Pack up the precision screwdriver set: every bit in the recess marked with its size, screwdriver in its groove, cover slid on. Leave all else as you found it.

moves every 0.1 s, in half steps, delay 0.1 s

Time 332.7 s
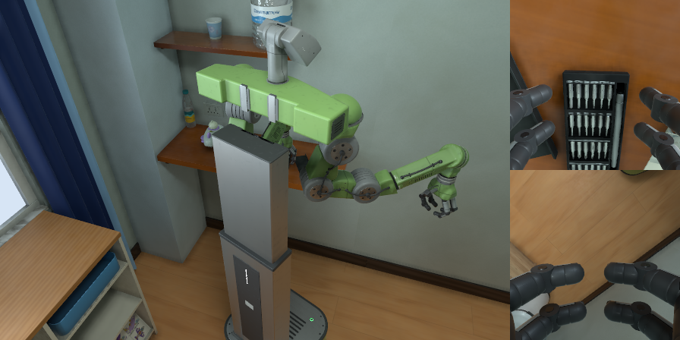C538 R657755501500600500451500587015t518484630i518515630m482515630r482485631e584715496 L525789638500600500401500516076t518546647i518454647m482454646r482546647e489738571

L496514498
hold
hold
Lt500497500i500503500m500503500r500497500
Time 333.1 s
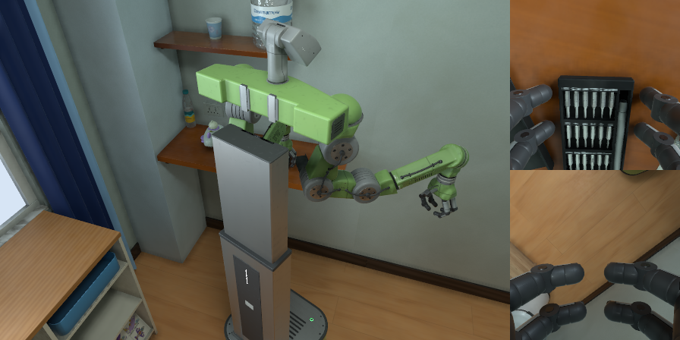C538 R657755501500600500451500587015t518484630i518515630m482515630r482485631e584715496 L524792638500600500401500516076t518546647i518454647m482454646r482546647e488739570

Lt500495500i500505500m500505500r500495500
Lm500505500
L500500500t500495500i500505500m500505500r500495500
Lt500495500i500505500m500505500r500495500
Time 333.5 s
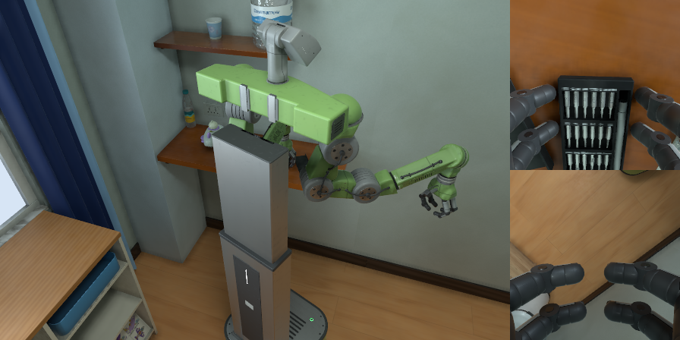C538 R657755501500600500451500587015t518484630i518515630m482515630r482485631e584715496 L524792638500600500401500516068t518542647i518458647m482458646r482542646e488739570

Lt500495500i500505500m500505500r500495500
Lt500501500i500505500m500501500r500495500
Lt500499500i500502500m500502500r500498500
Lt500492499i500510499m500511499r500490499
Lt500485498i500519497m500520497r500480497
Lt500482497i500525495m500525495r500475495
hold
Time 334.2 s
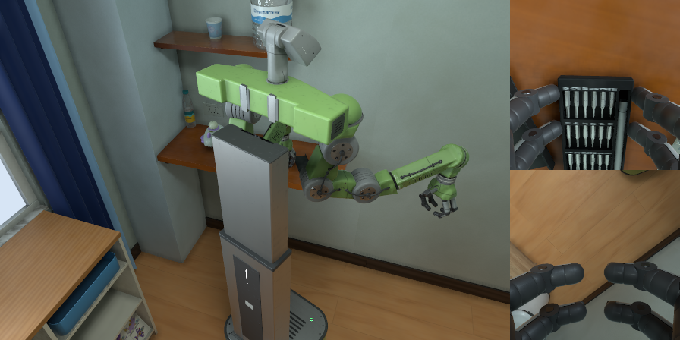C538 R657755501500600500451500587015t518484630i518515630m482515630r482485631e584715496 L525792638500600500401500516060t518538647i518462647m482462647r482538646e488739570

hold
hold
L497486499
L502472499500502500500
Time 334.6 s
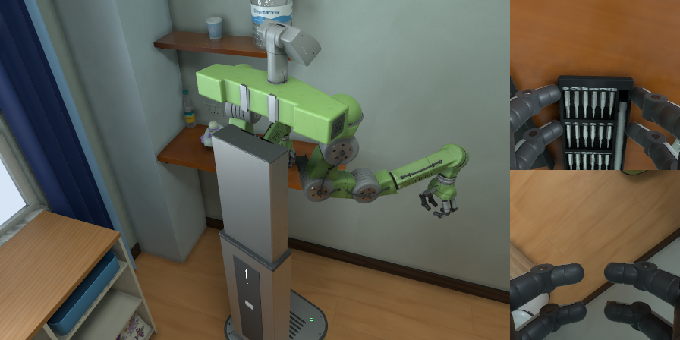C538 R657755501500600500451500587015t518484630i518515630m482515630r482485631e584715496 L525792638500600500401500516059t518537647i518462647m482462646r482538646e488739570

L518456498500504500500
L536450496500506500500
L554464496500506500500
L569482496500506500500
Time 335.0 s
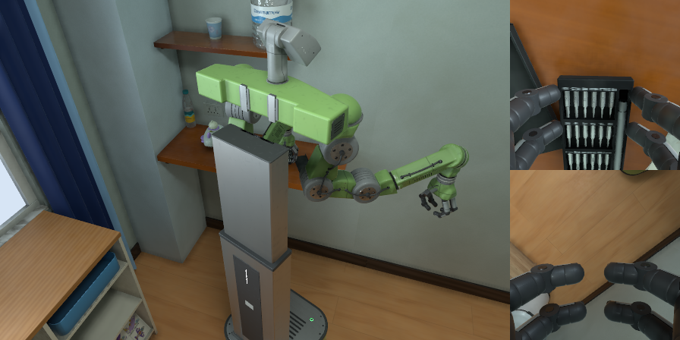C538 R657755501500600500451500587015t518484630i518515630m482515630r482485631e584715496 L529784637500600500402500519059t518537647i518462647m482462647r482538646e490737572

L576492496500508500500
L579496497499508498500
L581498496501508497500
L582498495501508497500
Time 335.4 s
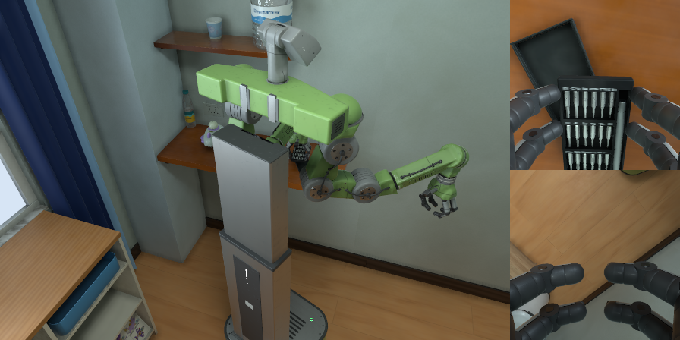C538 R657755501500600500451500587015t518484630i518515630m482515630r482485631e584715496 L545782637499600500403499524059t518537647i518462647m482462647r482538646e498735578

L582498495501508497500
L581496496502508499500
L581500496502508499500
L578508495501508497500
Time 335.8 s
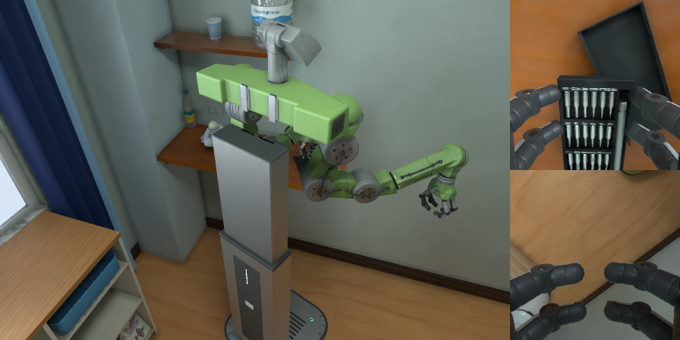C538 R657755501500600500451500587015t518484630i518515630m482515630r482485631e584715496 L564782636499600500405499530059t518537647i518462647m482462647r482538646e509733584

L564528497501508497500
L546544497501506497500
L522542498501504497500
L504528500
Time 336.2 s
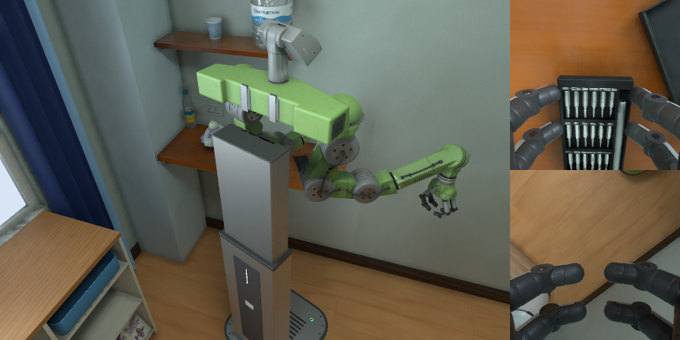C538 R658755501500600500451500587015t518484630i518515630m482515630r482485631e584715496 L579788635499600500406499535059t518537647i518462647m482462647r482538646e519731588

L496514500
Lt500487498i500518497m500519497r500482497
Lt500496499i500506499m500506499r500494499
L497500499t500501500i500499500m500499500r500501500
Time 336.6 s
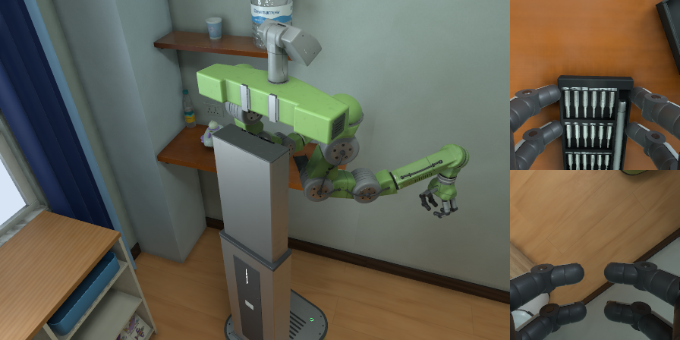C538 R657755501500600500451500587015t518484630i518515630m482515630r482485631e584715496 L580792635500600500407500536059t518538647i518462647m482462646r482538646e519732588

Lt500501500i500499500m500499500r500501500
Lt500502500i500498500m500498500r500502500
Lt500502500i500498500m500498500r500502500
Lt500505500i500494500m500495500r500505500
Lt500506500i500493500m500494500r500506500
Lt500504500i500494500
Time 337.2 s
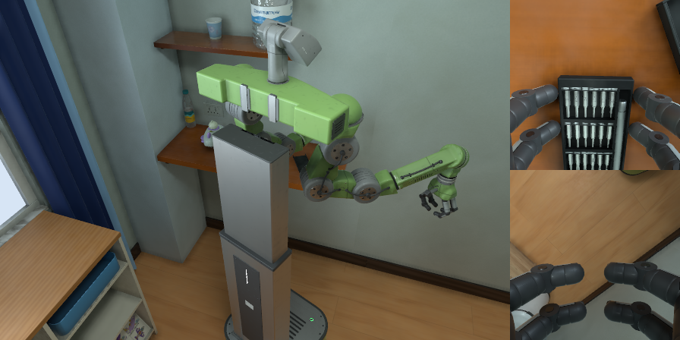C538 R657755501500600500451500587015t518484630i518515630m482515630r482485631e584715496 L580792635500600500407500536068t518542647i518458647m482459647r482542646e519732588

Li500497500
L497496499i500499500r500501500
L497476499
L498454501i500501500
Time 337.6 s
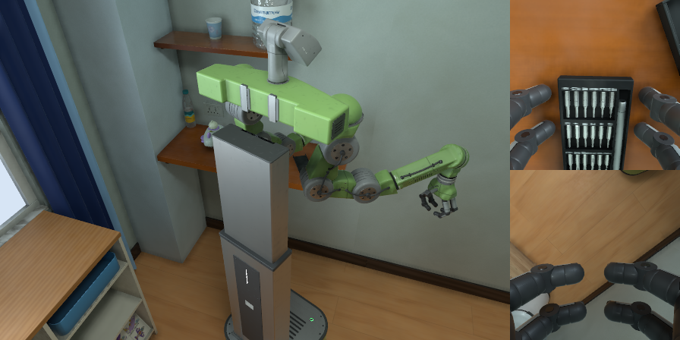C538 R657755501500600500451500587015t518484630i518515630m482515630r482485631e584715496 L580792635500600500407500536077t518546647i518453647m482454646r482546646e519732588

L497450499e504478502
L497458499
L497476499
hold
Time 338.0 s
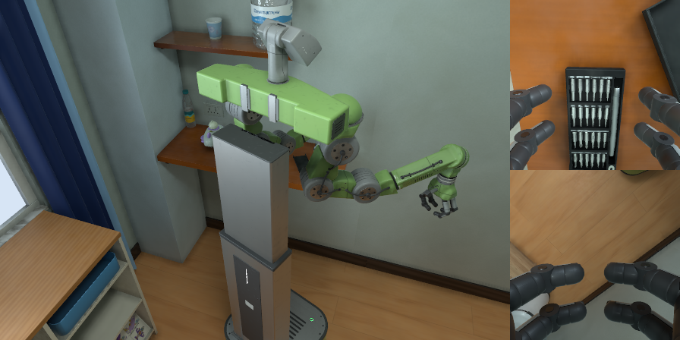C538 R657755501500600500451500587015t518484630i518515630m482515630r482485631e584715496 L580783635500600500407500536076t518546647i518454647m482454646r482546646e519729588

hold
hold
L493488497500510500500t500502500i500499500m500498500r500502500
L488478493500526500500
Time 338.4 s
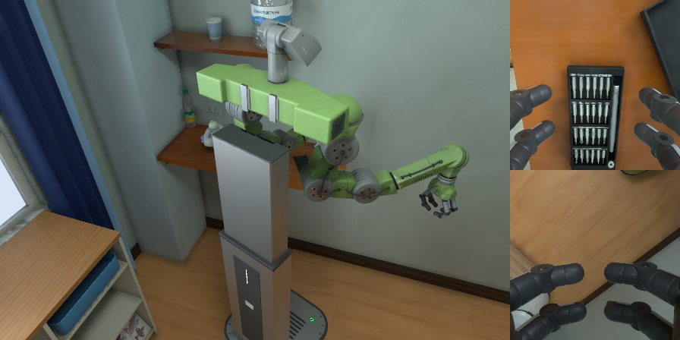C538 R658755501500600500451500587015t518484630i518515630m482515630r482485631e584715496 L580782635500600500407500536076t518546647i518454647m482454646r482546646e519728588

L480480487500554500500m500499500r500501500
L470488479500578500500i500499500
L466496477500590500500
L468500476500592500500
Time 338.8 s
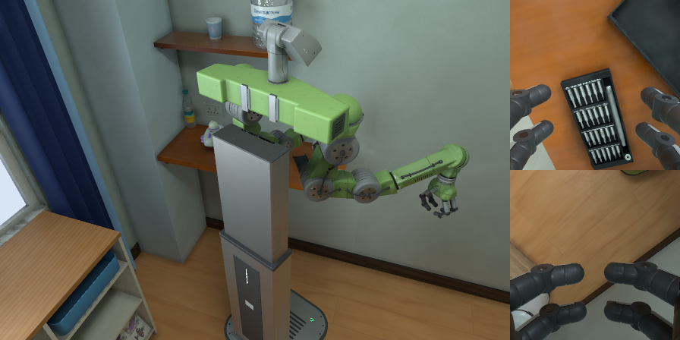C538 R658755501500600500451500587015t518484630i518515630m482515630r482485631e584715496 L576778632500600500427500568078t518548647i518453647m482453647r482547646e516728585

L468504476500592500500
L466506477500592500500
L466506477500592500500
L466506477501592502500
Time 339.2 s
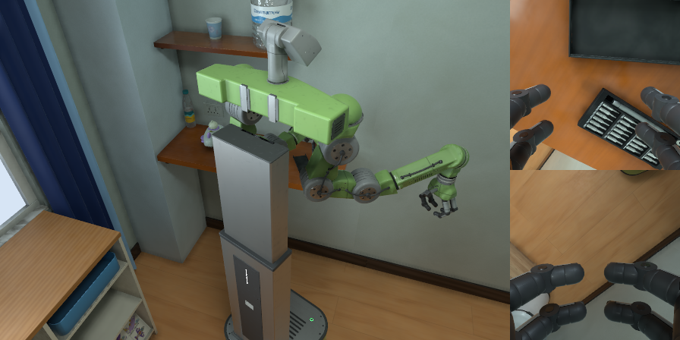C538 R657755501500600500451500587015t518484630i518515630m482515630r482485631e584715496 L569779627501600500489500599079t518548647i518453647m482453647r482547646e508728580

L466506477501592502500
L468504476500592500500e471488478
L468504476498592501500
L466506477501590502500
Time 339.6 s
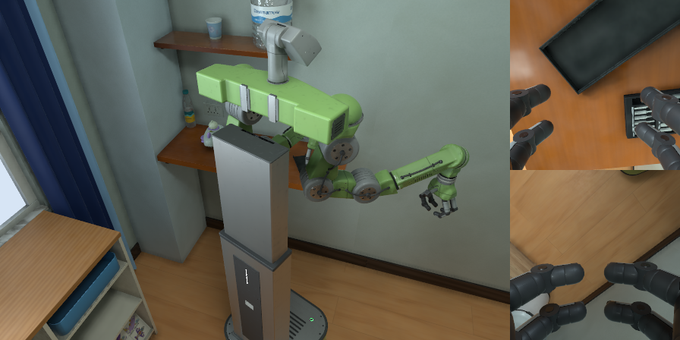C538 R657755501500600500451500587015t518484630i518515630m482515630r482485631e584715496 L562780622501600500557499582079t518548647i518453647m482453647r482547646e501727574

L468506476500588500500
L469506477500582500500
L475504483500558500500
L480502487500532500500
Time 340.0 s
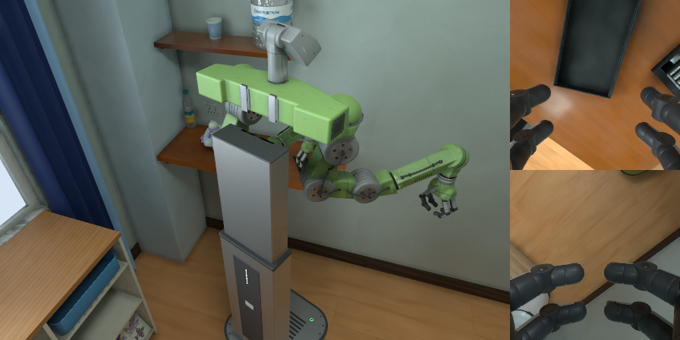C538 R657755501500600500451500587015t518484630i518515630m482515630r482485631e584715496 L556781617501600500593499536079t518548647i518453647m482453647r482547646e495725569

L488502493
L496500498500502500500
hold
hold
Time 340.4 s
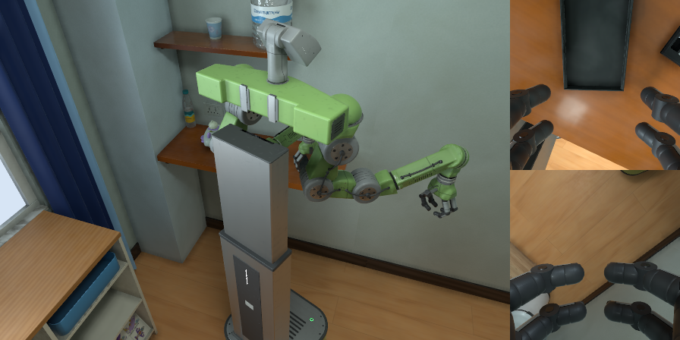C538 R657755501500600500451500587015t518484630i518515630m482515630r482485631e584715496 L553782615501600500599499515079t518548647i518453647m482453647r482547646e492725567

L497506499
L496514500
L496522500500502500500
L496530500498502501500
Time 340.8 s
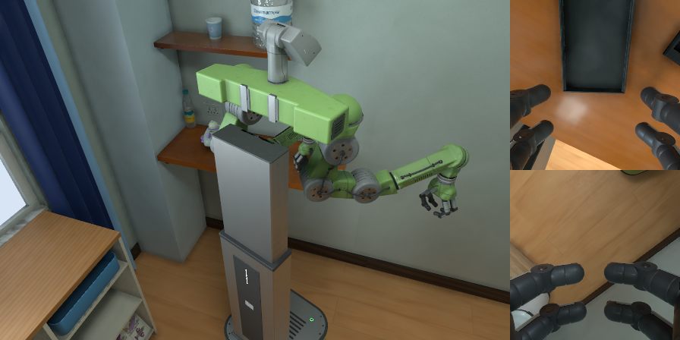C538 R657755501500600500451500587015t518484630i518515630m482515630r482485631e584715496 L553784615501600500599499515079t518548647i518453647m482453647r482547646e492726567

L497534499
L497532499
L497524499
L497514499
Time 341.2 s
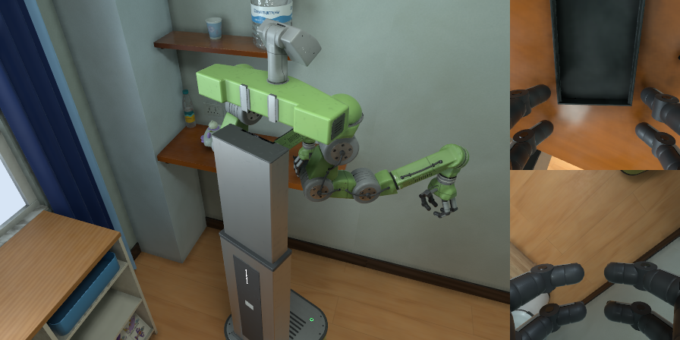C538 R657755501500600500451500587015t518484630i518515630m482515630r482485631e584715496 L553791615500600499599500514079t518548647i518453647m482453647r482547646e493728568

hold
hold
Lt500497500i500503500m500503500r500497500
L497502499500500500500t500492500i500509500m500509500r500491500
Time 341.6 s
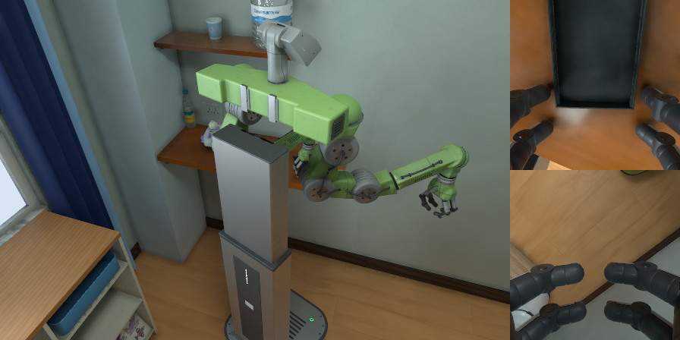C538 R657755501500600500451500587015t518484630i518515630m482515630r482485631e584715496 L553792615500600500599500514079t518548647i518453646m482453647r482547646e493729568

Lt500499500i500502500m500502500r500498500
Lt500497500i500507500m500506500r500493500
Lt500497500i500507500m500506500r500493500
hold
Lt500496500i500506500m500505500r500495500
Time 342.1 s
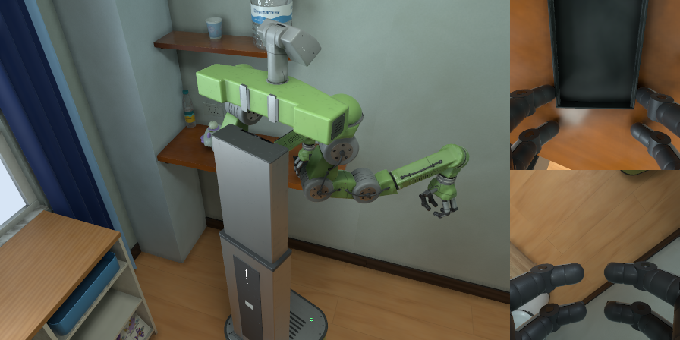C538 R657755501500600500451500587015t518484630i518515630m482515630r482485631e584715496 L553792615500600500599500514068t518542647i518458646m482460646r482541646e493729568

Lt500495500i500507500
Lt500495499r500497500
Lt500495499
hold
hold
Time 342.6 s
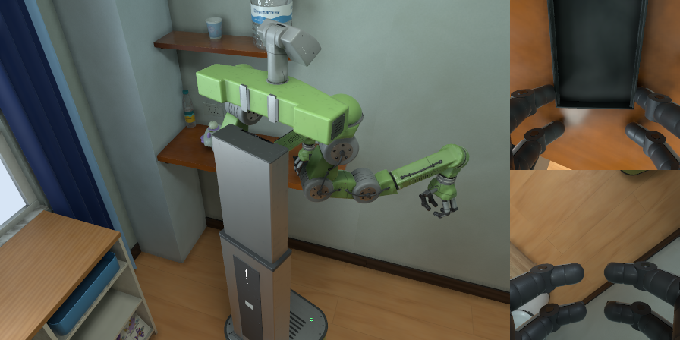C538 R657755501500600500451500587015t518484630i518515630m482515630r482485631e584715496 L553792615500600500599500515066t518541647i518459646m482464647r482537646e493729568

L497494499t500496500m500500499r500499500
L497486499t500497500i500506500m500499500r500500501
L497474502506500501500m500499500r500499500
L497464502510500501500t500497500i500505500
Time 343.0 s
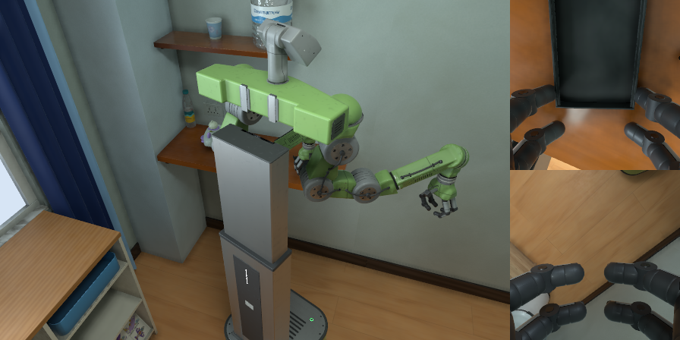C538 R658755501500600500451500587015t518484630i518515630m482515630r482485631e584715496 L553790615499600500599500515066t518541647i518459647m482464646r482537647e493728568

L497452507516500502500r500500499
L496444512518500502500
L496440519521500503500r500501500
L495442525522500505500
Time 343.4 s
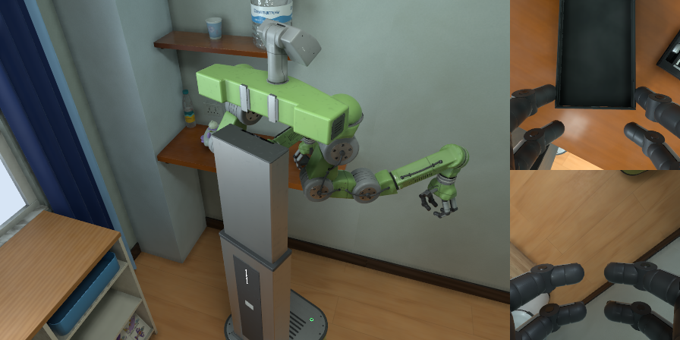C538 R657755501500600500451500587015t518484630i518515630m482515630r482485631e584715496 L553779618498599512599500515066t518541647i518459647m482463646r482536646e491726566

L494442528522500505500
L494442528522500505500
L495442525521500503500e504494500
L494444523521500503500
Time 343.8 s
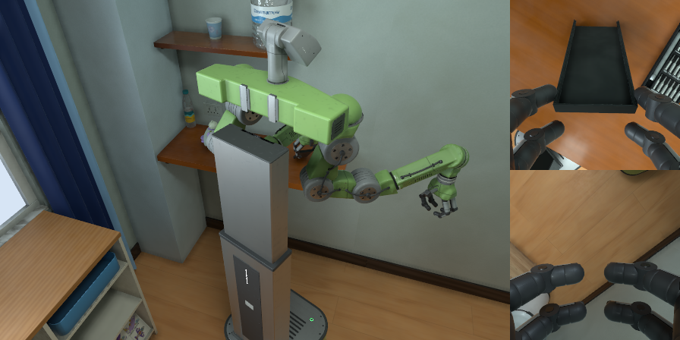C538 R658755501500600500451500587015t518484630i518515630m482515630r482485631e584715496 L552766624495596529599500515066t518541647i518459647m482463646r482537646e491722565

L495452518517500504500i500504499
L496458512513500501500
L495470508508500502500t500497500
L498482504506500501500
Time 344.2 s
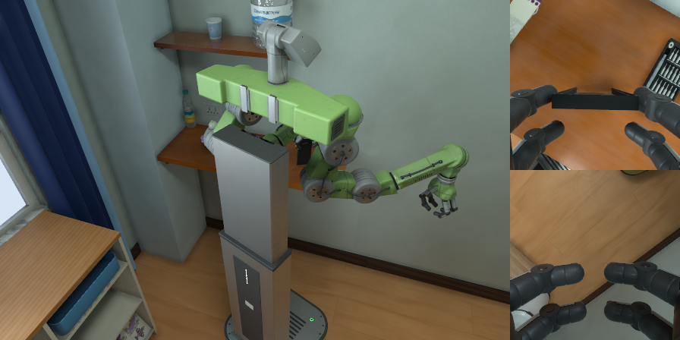C538 R657755501500600500451500587015t518484630i518515630m482515630r482485631e584715496 L551756628494591540599500514066t518541647i518459646m482463646r482537646e491721565

L498492501
hold
hold
hold
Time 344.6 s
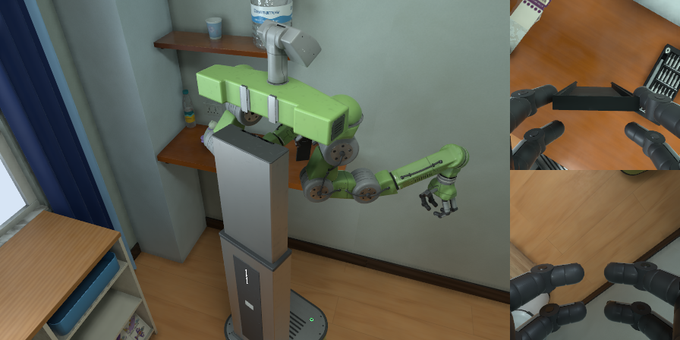C538 R657755501500600500451500587015t518484630i518515630m482515630r482485631e584715496 L551755629494591541599500514066t518541647i518459646m482463646r482537646e492720565

L505502497501496497500t500495500i500508500m500503500r500496500
L515502493501488494500i500509500m500504500e513512506
L517498494504470483500t500494499i500510499m500505499r500495499
L514496496504454473500t500493499i500509499
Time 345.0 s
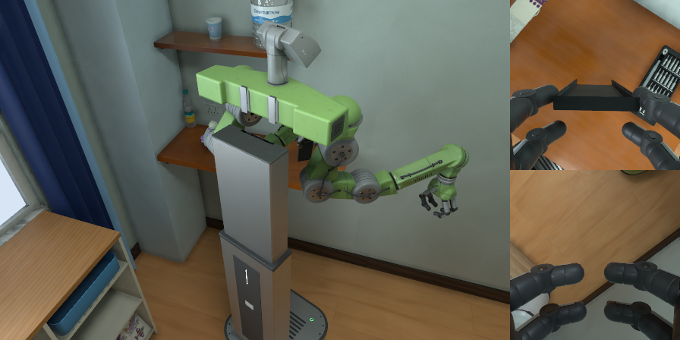C538 R657755501500600500451500587015t518484630i518515630m482515630r482485631e584715496 L554755628494591542598497522064t518541647i518460647m482466646r482534646e493721566

L513496494504448469500m500502500r500498500
L512496492503448467500
L513496494501448468500
L513496494501448468500
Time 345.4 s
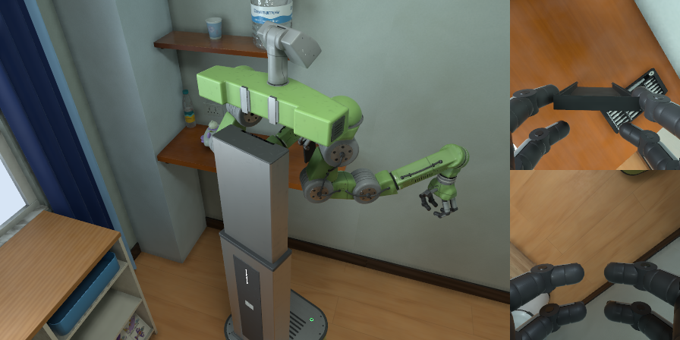C538 R657755501500600500451500587015t518484630i518515630m482515630r482485631e584716496 L557754627499590543578474557063t518540647i518461646m482469646r482531646e494725566

L513496494501446468500
L512496497501446468500
L514498496499448469500
L513498494498448468500
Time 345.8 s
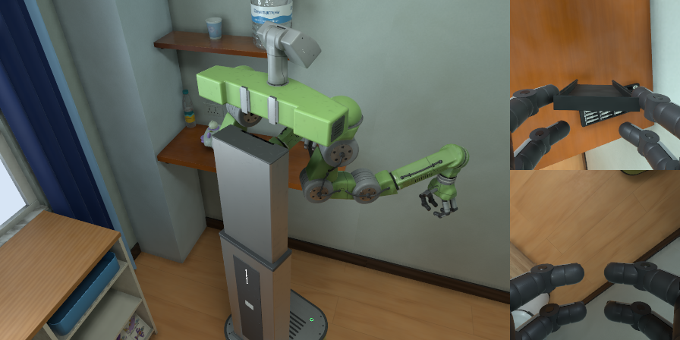C538 R657755501500600500451500587015t518484630i518515630m482515630r482485631e584716496 L561754626503590544541459582063t518540647i518460646m482469646r482531646e496729567

L513496494498448468500
L513496494498448468500
L513496494498448468500
L513496494495448467500
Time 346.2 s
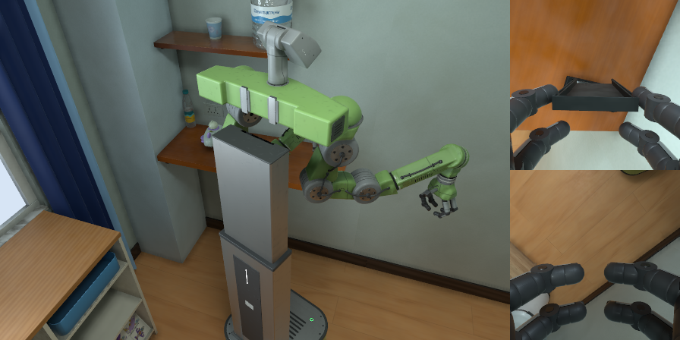C538 R657755501500600500451500587015t518484630i518515630m482515630r482485631e584716496 L565753624507589544495456590065t518540647i518459646m482469646r482531646e498732567

L513498494495448467500
L513498494495448467500e504504500
L511496495494448468500
L510496493494448468500
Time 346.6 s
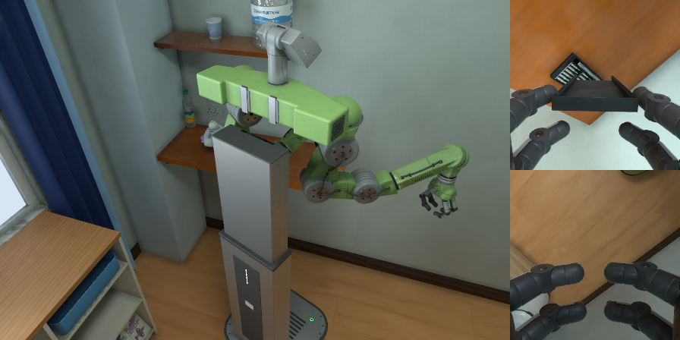C538 R658755501500600500451500587015t518484630i518515630m482515630r482485631e584715496 L568753623511589545450466580065t518540647i518459646m482469646r482531646e499734567

L513496494494448466500
L513496494493450467500
L513498494491452468500
L511498495492454469500
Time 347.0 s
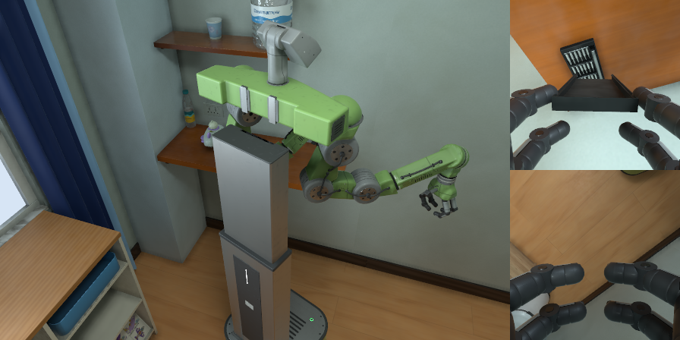C538 R657755501500600500451500587015t518484630i518515630m482515630r482485631e584715496 L572752622515588546417486554065t518540647i518459646m482469646r482531646e501737568

L511496495496468479500
L509498492498484489500
L499512479500494496500
L486528464
